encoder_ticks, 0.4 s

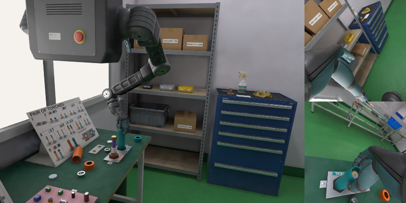R joints 63 7 -120 86 81 -90 -151, 290 -66 127, 0 1 -100, -50 -87 -1, 45, tips 15 16 125, 24 76 125, 7 77 125, -10 40 66. L joints 62 -5 -6 74 19 -101 -18, 680 99 589, 0 1 -100, -82 58 0, 96, tips 15 12 123, 21 -106 124, 4 -106 125, -13 -107 122. Torso joints 556. Base. Camera -742 -505 563, 94 24 -22, 26 -97 4
2768,2131,685,3028,2967,1023,328,45,15,16,125,24,76,125,7,77,125,-10,40,66,2754,1993,1975,2884,2268,901,1848,96,15,12,123,21,-106,124,4,-106,125,-13,-107,122,556,0,0,2048

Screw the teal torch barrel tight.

2766,2133,688,3028,2969,1024,334,38,15,16,125,24,70,125,7,69,125,-10,40,66,2754,1993,1975,2884,2268,901,1848,96,15,12,123,21,-106,124,4,-106,125,-13,-107,122,556,0,0,2048
